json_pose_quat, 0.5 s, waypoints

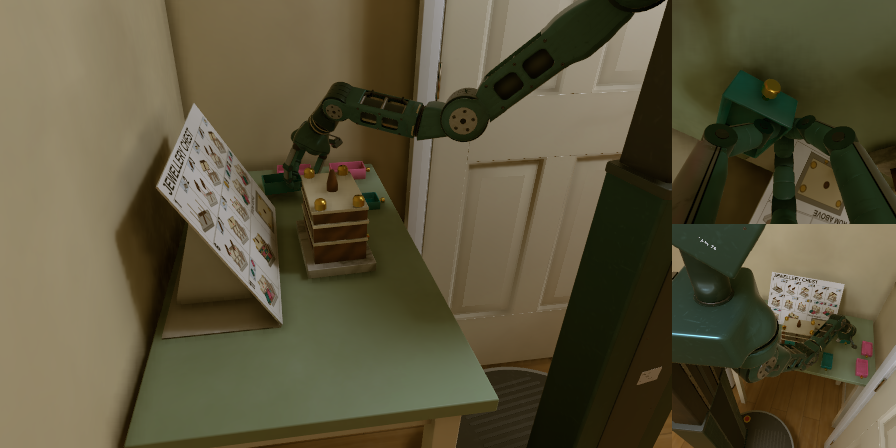R 453 497 849, 2 43 -90, -100 4 0, 0, tips 0 -10 152, 5 3 151, -5 3 151. Base. Camera -593 710 1331, 83 -25 -49, -30 -95 -1
{"arm": {"position": [0.453, 0.497, 0.849], "rotation": [0.157, -0.676, 0.704, 0.151], "gripper": 0.000, "thumb": [0.000, -0.010, 0.152], "index": [0.005, 0.003, 0.151], "middle": [-0.005, 0.003, 0.151]}, "base": [0.000, 0.000, 0.000]}

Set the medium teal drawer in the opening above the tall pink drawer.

{"arm": {"position": [0.333, 0.371, 0.888], "rotation": [0.177, -0.679, 0.692, 0.168], "gripper": 0.045, "thumb": [0.000, 0.023, 0.128], "index": [-0.030, -0.018, 0.115], "middle": [0.031, -0.017, 0.114]}}
